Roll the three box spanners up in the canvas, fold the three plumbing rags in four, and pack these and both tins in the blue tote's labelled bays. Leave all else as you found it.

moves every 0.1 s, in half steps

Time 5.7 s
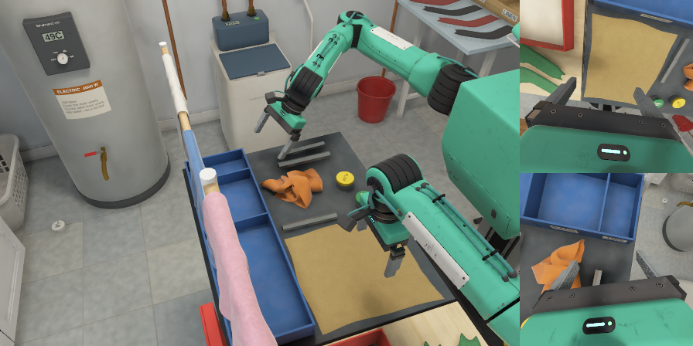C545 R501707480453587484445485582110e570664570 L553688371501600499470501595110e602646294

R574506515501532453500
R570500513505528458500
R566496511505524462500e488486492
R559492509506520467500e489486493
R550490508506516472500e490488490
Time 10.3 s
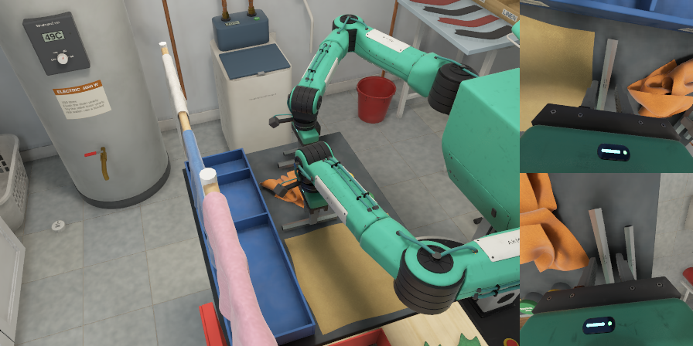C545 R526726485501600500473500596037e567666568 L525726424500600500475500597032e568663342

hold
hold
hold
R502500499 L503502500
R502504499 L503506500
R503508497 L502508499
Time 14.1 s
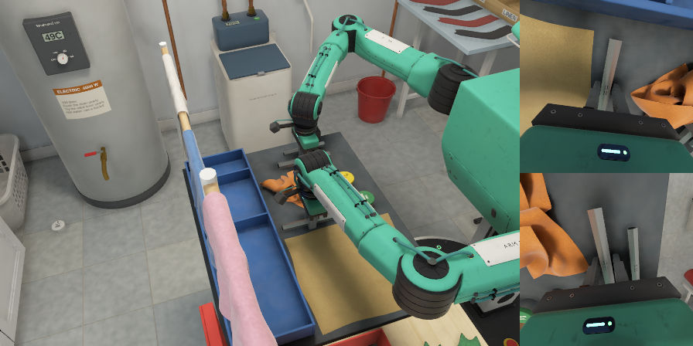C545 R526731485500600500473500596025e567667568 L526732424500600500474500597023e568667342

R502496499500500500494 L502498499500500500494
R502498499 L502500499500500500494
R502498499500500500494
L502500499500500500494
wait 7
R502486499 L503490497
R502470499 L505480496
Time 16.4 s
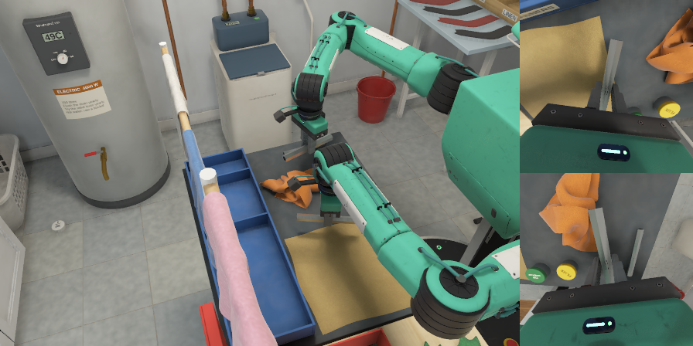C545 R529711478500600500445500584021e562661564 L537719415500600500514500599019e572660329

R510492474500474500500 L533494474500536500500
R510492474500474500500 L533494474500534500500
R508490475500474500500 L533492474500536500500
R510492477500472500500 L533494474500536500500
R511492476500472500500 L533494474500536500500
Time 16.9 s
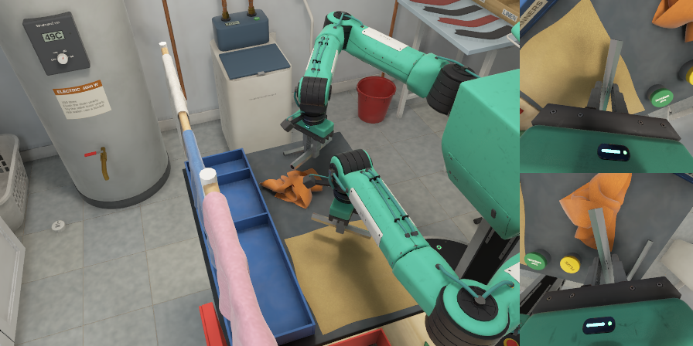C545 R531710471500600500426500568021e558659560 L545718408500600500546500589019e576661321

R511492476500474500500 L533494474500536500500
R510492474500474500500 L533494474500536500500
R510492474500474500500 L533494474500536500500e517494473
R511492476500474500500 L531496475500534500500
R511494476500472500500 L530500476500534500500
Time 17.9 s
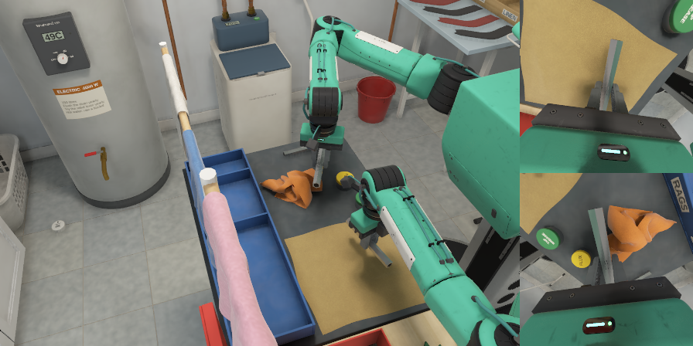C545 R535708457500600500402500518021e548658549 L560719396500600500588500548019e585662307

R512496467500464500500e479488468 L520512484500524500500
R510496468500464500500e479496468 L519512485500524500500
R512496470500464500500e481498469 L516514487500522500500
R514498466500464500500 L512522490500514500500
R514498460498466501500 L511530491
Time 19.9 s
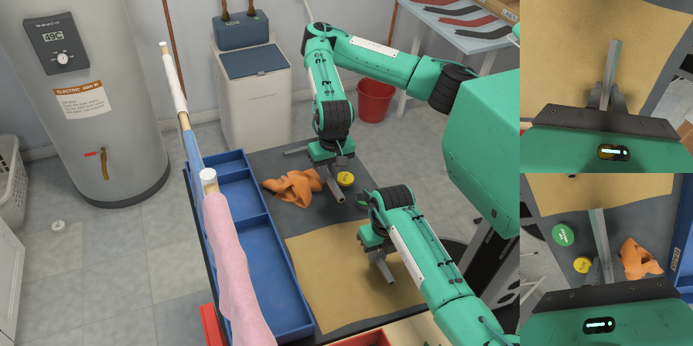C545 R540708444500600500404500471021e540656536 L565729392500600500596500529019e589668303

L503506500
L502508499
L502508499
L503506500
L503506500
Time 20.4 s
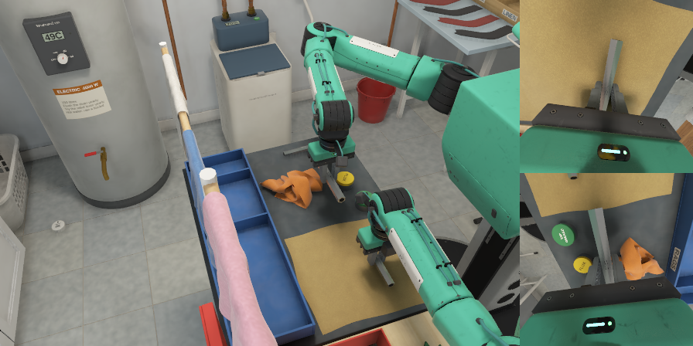C545 R540708444500600500404500471021e540656536 L565731392500600500596500529019e589670303

L503508500
L500506500
L502498499
hold
hold
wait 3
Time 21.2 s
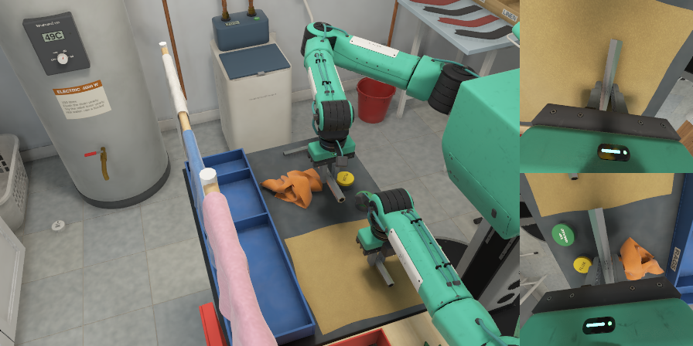C545 R540708444500600500404500471021e540656536 L565732392500600500596500529019e589670303

L502498499500500500510
L502498499500500500505
hold
hold
L501500502500500500504
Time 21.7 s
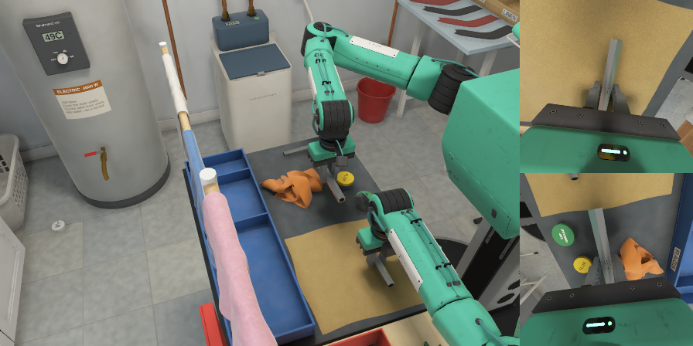C545 R540708444500600500404500471021e540656536 L564732392500600500596500529024e589670303

hold
L503498500
L502488499
L503474497500500500503
L507454492
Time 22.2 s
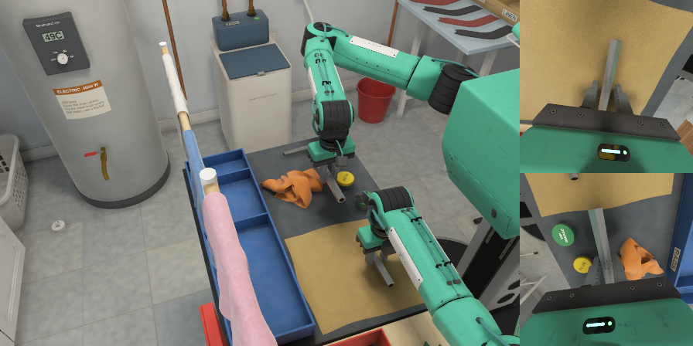C545 R540708444500600500404500471021e540656536 L564729392501600500596499529031e589669303

L513438484500500500503
L525448464
L537472444500500500504
L544488431
L546490430500500500504e572496439
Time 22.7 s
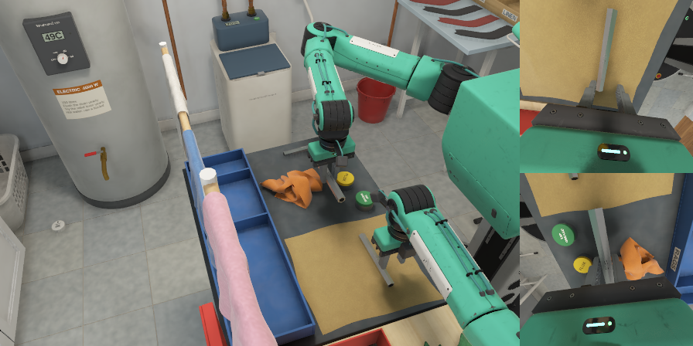C545 R540708444500600500404500471021e540656536 L571719381500600500596500529038e599664293

L547490431e576494444
L547490431500502500503e581496448
L546492432
L543492435
L534494450
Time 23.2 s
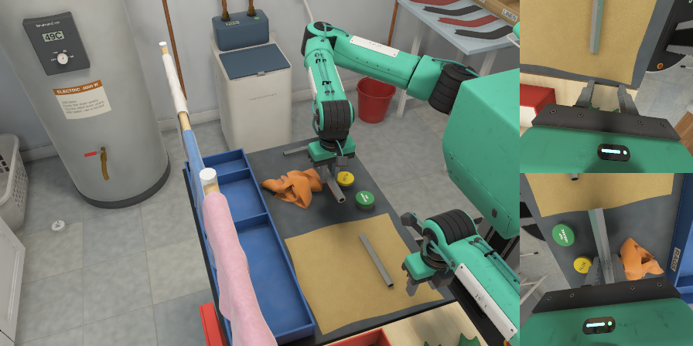C545 R540708443500600500404500471021e540656536 L583717363500600501596500528045e621663278

L522494467
L511496486
L505498496
hold
hold
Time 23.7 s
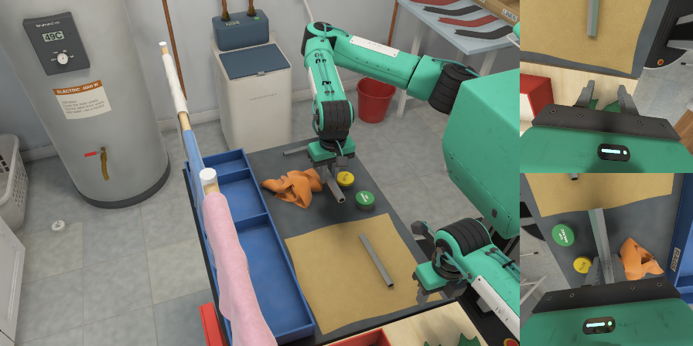C545 R540708443500600500404500471021e540656536 L586717358500600501596499529045e628664275

R506498488 L503498500498500501500
R510500471
R520502445
R525504423 L500500500
R529506412
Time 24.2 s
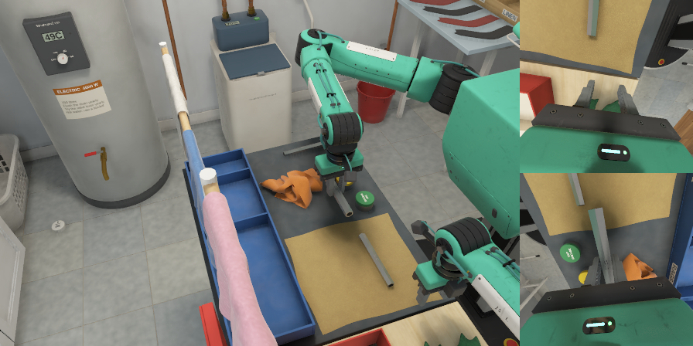C545 R544709430500600500404500471021e535655525 L586717358500600500596500529045e628664276

R529506412e470494406
R529504412e476492404
R529504412e481494403
R529506415
R527506416
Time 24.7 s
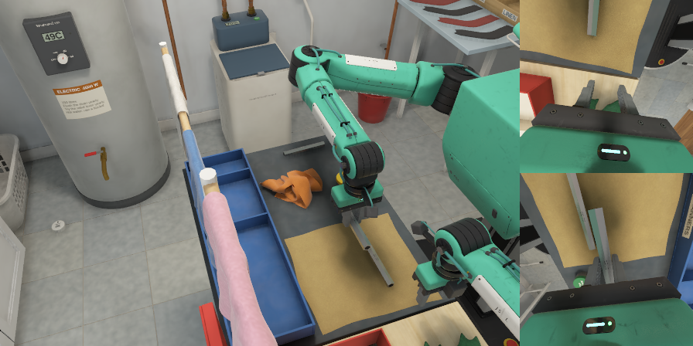C545 R551711407500600501404500471021e529654499 L586717358500600500596500529045e627664276

R529510415
R527518416498500501500
R523540436e501518428
R515558457e501526450
R506554482
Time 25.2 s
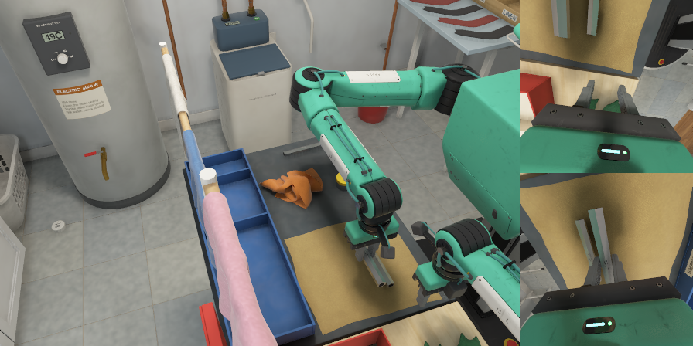C545 R557722389500600500404500471021e528658478 L586717358500600500596500529045e627664276

R503536497
R501514504
hold
hold
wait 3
R499498506
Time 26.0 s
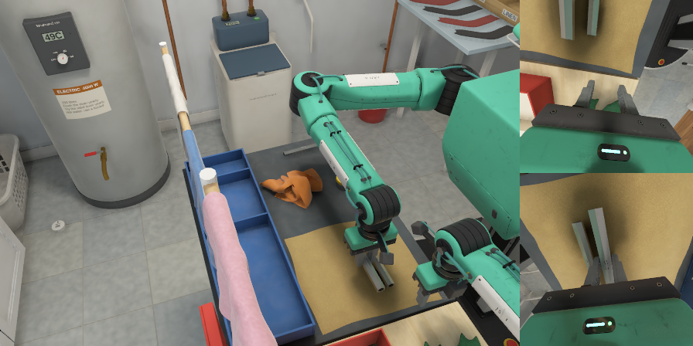C545 R557725389500600500404500471021e528661477 L586717358500600500596500529045e628664276

hold
R501498504
hold
hold
R503498503
R505502503
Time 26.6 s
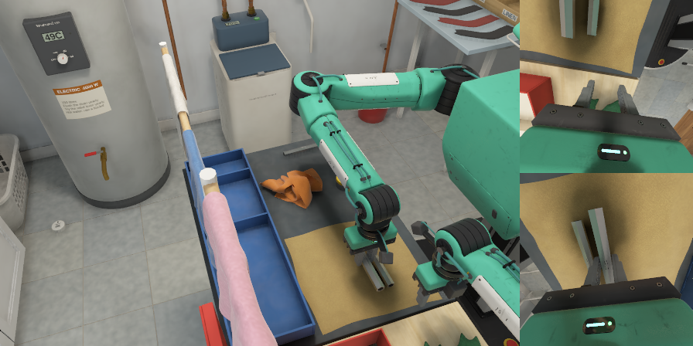C545 R556725390500600500404500471021e528661478 L586717358500600500596500529045e628664276

R507506505
R504506505
R503506503
R503506503
R501508502
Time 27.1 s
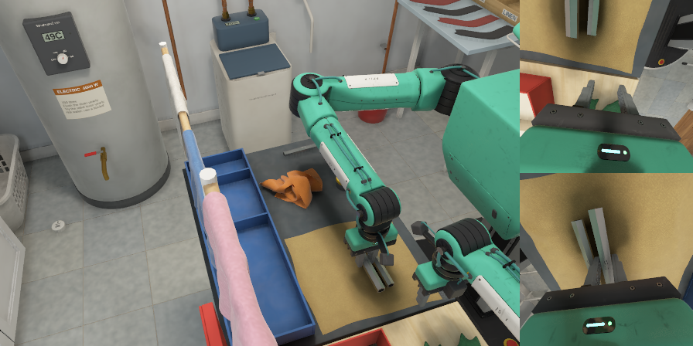C545 R557728390500600500404500471021e528662478 L586717358500600500596500529045e628664276

R501508502
R501508502
R503508503
R501508502
R501508502
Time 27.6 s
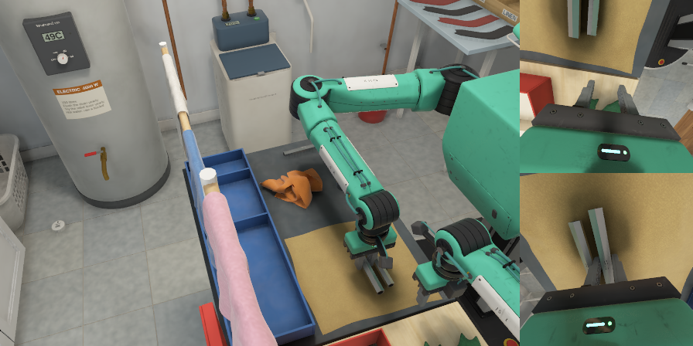C545 R557730390500600500404500471021e528664478 L586717358500600500596500529045e628664276

R501506502
R501498502
hold
R500498503
hold
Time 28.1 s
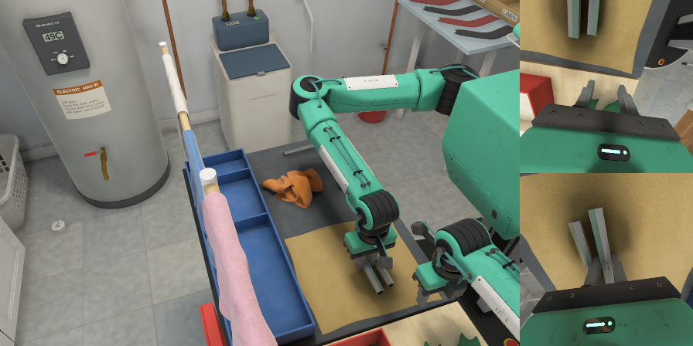C545 R557730390500600500404500471021e528664478 L586717358500600500596500529045e628664276

hold
hold
R501498502500500500510
R501498502500500500504
hold
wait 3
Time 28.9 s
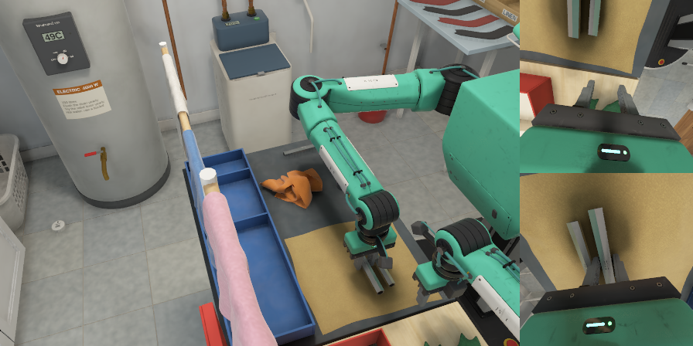C545 R557730390500600500404500471025e528664477 L586717358500600500596500529045e628664276

R501492502
R501478502
R500458513500504500500
R495438529500508500500
R487434551500518500505
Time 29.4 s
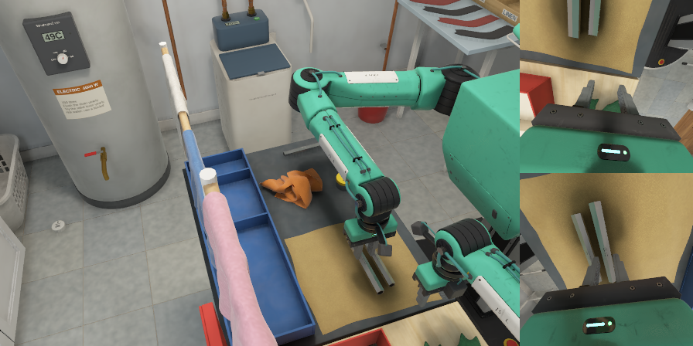C545 R556720394500600500403500476025e528660481 L586717358500600500596500529045e628664276

R484444572500528500500
R481456588500534500508e506470590
R479460594500536500500
R477466593500536500500
R478478590500536500500
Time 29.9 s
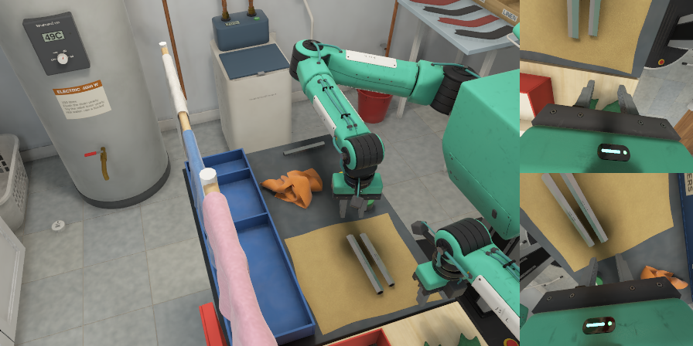C545 R551710414500600499400500504035e530653505 L586717358500600500596500529045e628664276

R479488589502538499500
R479494589502538499500
R478498587503536500503e530502589
R478500587501536502500e536502586
R478498584500536500500e541506585
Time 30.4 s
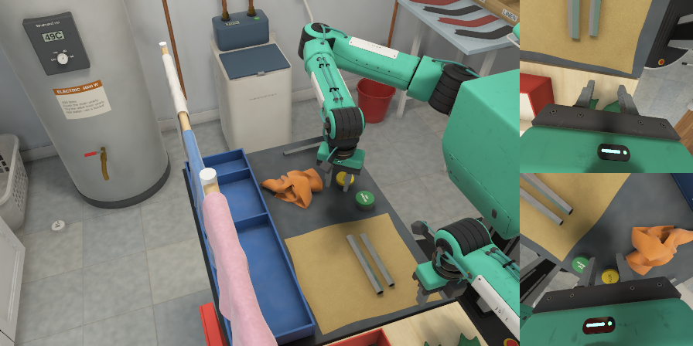C545 R544709440500600500409500541038e538654530 L586717358500600500596500529045e628664276

R478498584500536500500e544510583
R478498587503536500500e547512580
R478498587503538500500e551512579
R478498587500538500500e556512573
R478498584500536500500
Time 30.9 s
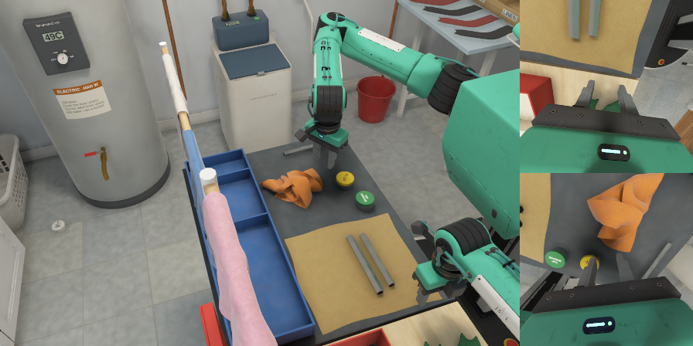C545 R538709463500600500428500569038e552657553 L586717358500600500596500529045e628664276

R479498586500536500500
R478500587501536502500
R478500584501536502503
R480504580502536499500
R479514579502534499500
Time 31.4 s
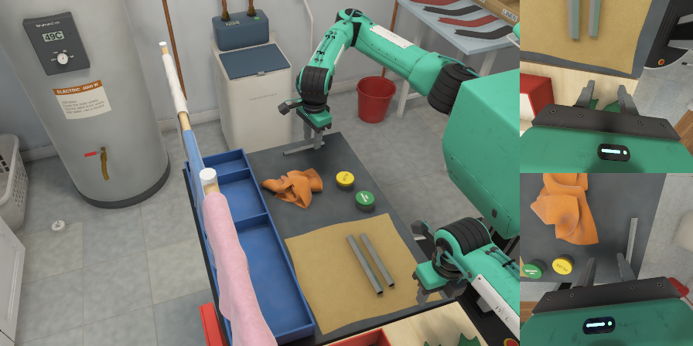C545 R531710485500600500455500589041e568662569 L586717358500600500596500529045e628664276

R478530582501530502500
R481550572501522502500
R487574551501514502500
R494576528
R499554511500502500500
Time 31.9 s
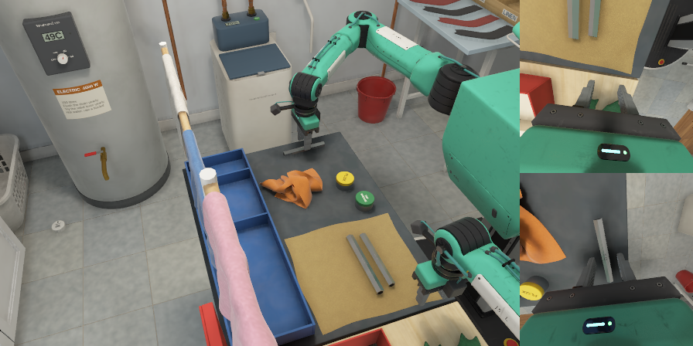C545 R527726499500600500468500595041e579668576 L586717358500600500596500529045e628664276

R501528502
R502510499
hold
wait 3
R503498497
R503496495
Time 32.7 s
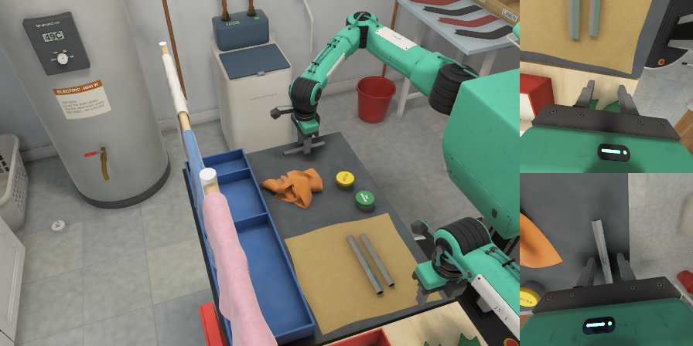C545 R527729499500600500469500595041e579668576 L586717358500600500596500529045e627664276

hold
hold
hold
R502504499500500500493
R500508497
R500508497500500500494
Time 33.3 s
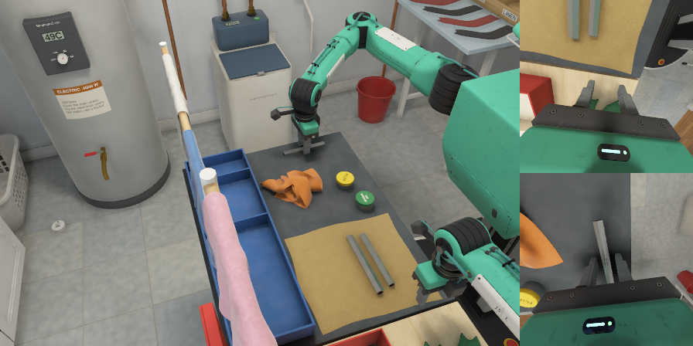C545 R527729499500600500469500595033e579668576 L586717358500600500596500529045e627664276

R502506499501500502494
hold
R504500499500500500500
R503498500
R503498500500500500494
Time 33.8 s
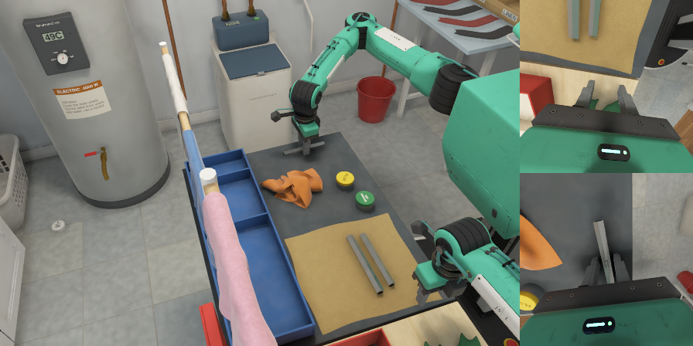C545 R527730498500600500469500595028e579669576 L586717358500600500596500529045e627664276

hold
R502498499500500500496
hold
R502498499500500500494
hold
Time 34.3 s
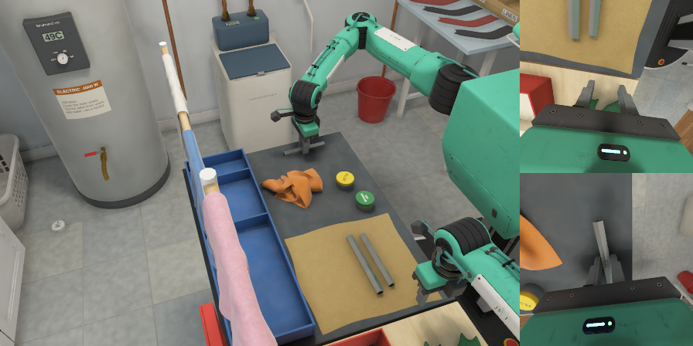C545 R527730498500600500469500595016e579669576 L586717358500600500596500529045e627664276

hold
hold
R503498500500500500494
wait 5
R502484499
R502464496e497488497
R502434490e493482495
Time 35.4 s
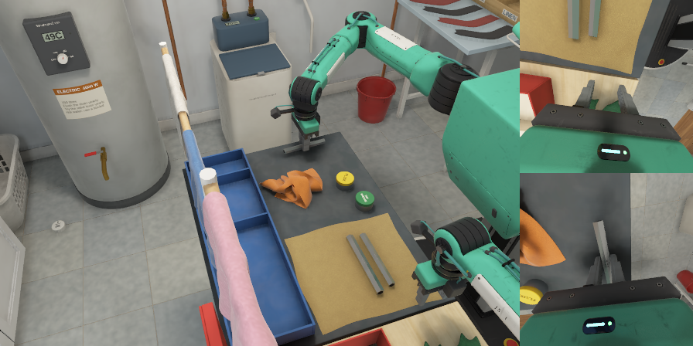C545 R527726498500600500469500595016e579668576 L586717358500600500596500529045e627664276

R506412482500498500500e487482493
R512422464500488500500e473482483
R519446447500476500500e460482476
R522472431500468500500e450482466
R527488422500466500500e443480458
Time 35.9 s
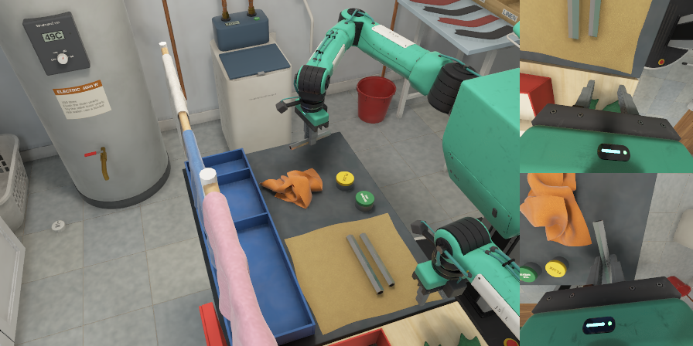C545 R531711485500600500452500588016e571663571 L586717358500600500596500529045e627664276

R527494416500464500500
R528494413500462500500
R529496415500462500500
R529494415500462500500
R529494415499464498500e439482431
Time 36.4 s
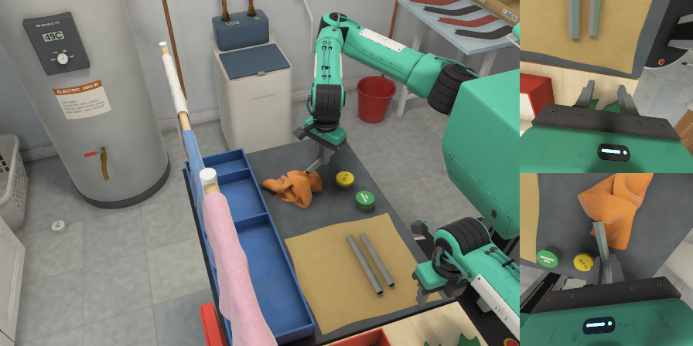C545 R539710462500600501425499566016e554658556 L586717358500600500596500529045e627664276

R528496413497462500500e443482426
R527496416497462500500e447486425
R529496418500464500500e448490419
R527496416500464500500e451488414
R529496415500462500500e454490408
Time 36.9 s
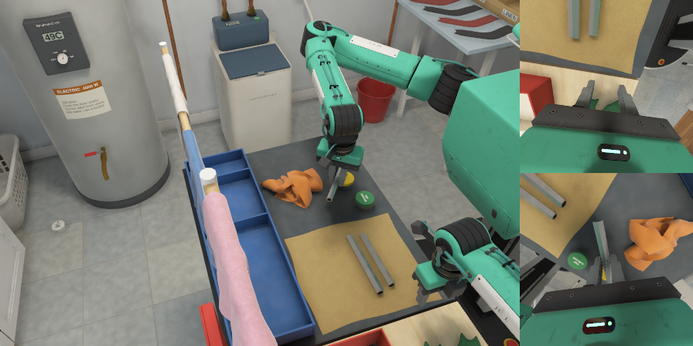C545 R546710440500600501407500536016e540654534 L586717358500600500596500529045e627664276

R529494415498462501500e460494409
R527496416497464500500e467492408
R526496417499464498500
R529498418500464500500
R531504414498464501500
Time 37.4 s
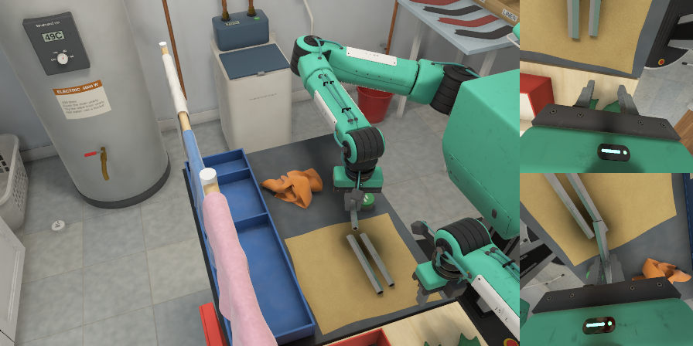C545 R553709417500600501400500503016e531652509 L586717358500600500596500529045e627664276

R531510411498466501500
R531516408500466500500
R532524410499468498500e496510396
R530540422497472500500
R523552440498480501500
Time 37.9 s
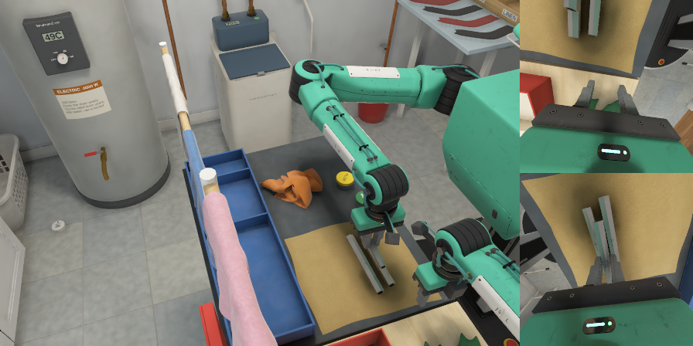C545 R561717394500600501403500474016e528655482 L586717358500600500596500529045e627664276

R513548469498490501500
R504536492
R500518503
hold
hold
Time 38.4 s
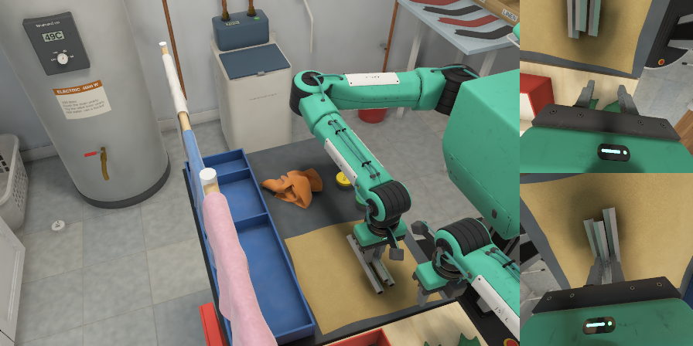C545 R562724391500600500404500472016e528660477 L586717358500600500596500529045e627664276

hold
hold
R501498504
R501500507
hold
hold
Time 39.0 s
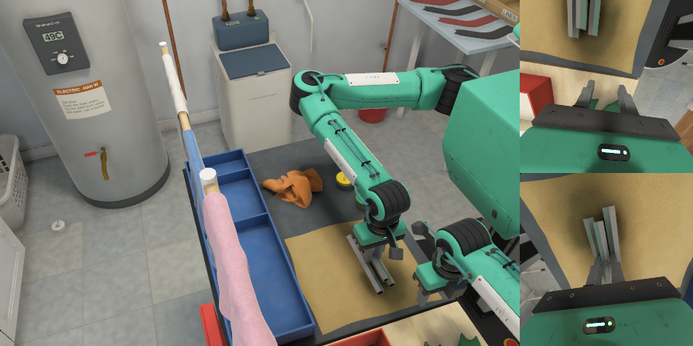C545 R562724391500600500404500472016e528660477 L586717358500600500596500529045e628664276

R501498502500498500500
hold
hold
R501502502
R501506502
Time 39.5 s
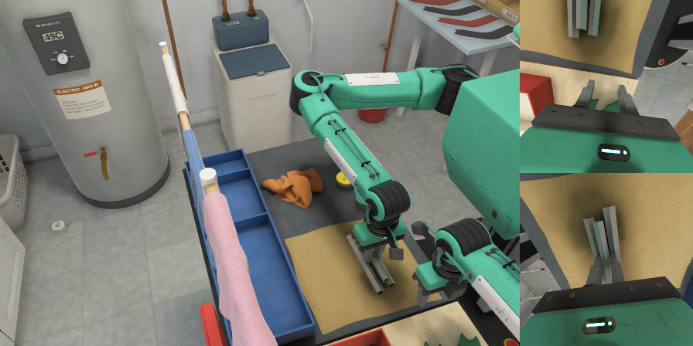C545 R562724391500600500404500471016e528660477 L586717358500600500596500529045e628664276

R500508503
R500508503
R501510502
R501510502
R501498502
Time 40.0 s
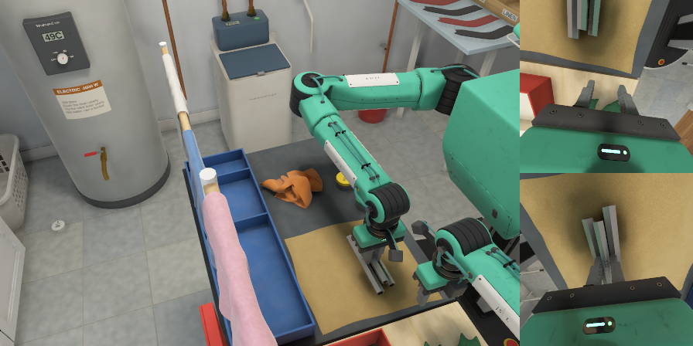C545 R561726391499600500404499471016e528661477 L586717358500600500596500529045e627664276

hold
hold
hold
hold
hold
R503498503500500500510
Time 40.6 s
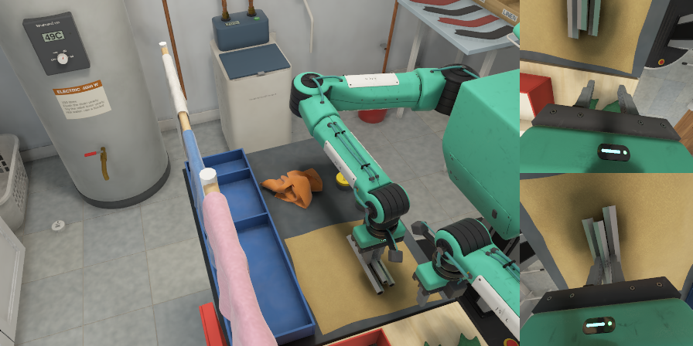C545 R562726391500600500404500471016e528662477 L586717358500600500596500529045e628664276

R503498503500500500505
hold
R500498503
hold
hold
hold
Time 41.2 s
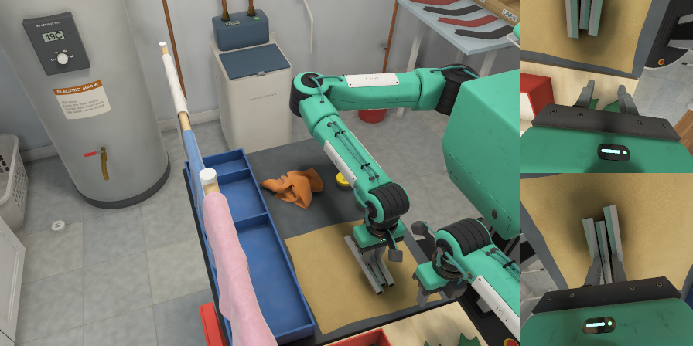C545 R562726391500600500404500471021e528661477 L586717358500600500596500529045e628664276

R501490502
R503480503500500500503
R505468509 L501498507
R509462518500500500507 L501500514
R516472533 L500502531
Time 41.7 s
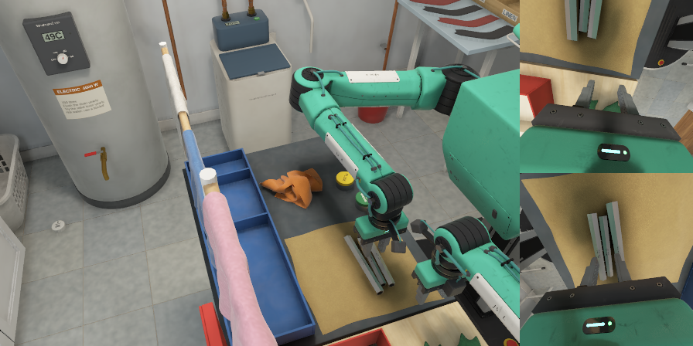C545 R562720393500600500404500471031e528658479 L586717359500600500596500529045e626664276

R521488545500502500506 L501504546
R526498551 L499506552
R527502553499500498507 L499506552
R529502551 L497506551
R529504549 L497508551
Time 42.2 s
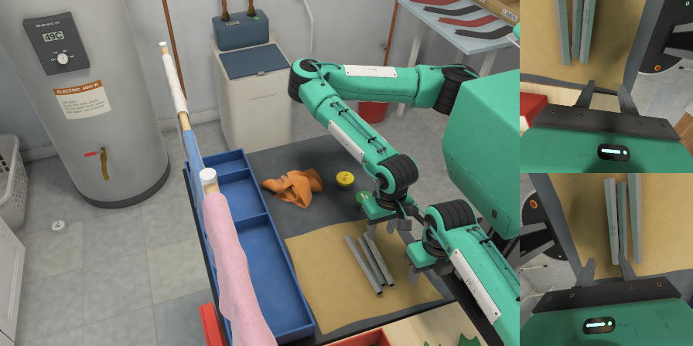C545 R569719407500600500404500471044e528658489 L585719373500600500596500529045e612664283

R533508538e501500517 L495516551
R534514526e501500504 L492524548
R527528514 L494536533
R518540506 L498544520
R510534502 L499538508
